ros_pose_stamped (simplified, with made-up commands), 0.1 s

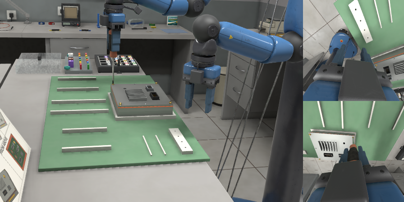R 607 -101 1061, 0 0 -100, 26 -97 0, 30. L 399 270 967, 0 0 -100, 76 -65 0, 50. Base. Camera 761 1238 1342, -21 -92 -34, -98 20 5
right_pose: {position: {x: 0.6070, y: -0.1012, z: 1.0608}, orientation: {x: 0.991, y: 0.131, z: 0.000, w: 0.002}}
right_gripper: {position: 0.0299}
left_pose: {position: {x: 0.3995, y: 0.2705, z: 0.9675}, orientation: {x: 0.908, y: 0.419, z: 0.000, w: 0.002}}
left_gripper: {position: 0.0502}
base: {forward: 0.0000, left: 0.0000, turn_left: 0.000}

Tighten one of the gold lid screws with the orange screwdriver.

right_pose: {position: {x: 0.6062, y: -0.1021, z: 1.0556}, orientation: {x: 0.992, y: -0.126, z: 0.003, w: 0.002}}
right_gripper: {position: 0.0005}
left_pose: {position: {x: 0.4005, y: 0.2704, z: 0.9672}, orientation: {x: 0.908, y: 0.419, z: -0.001, w: 0.001}}
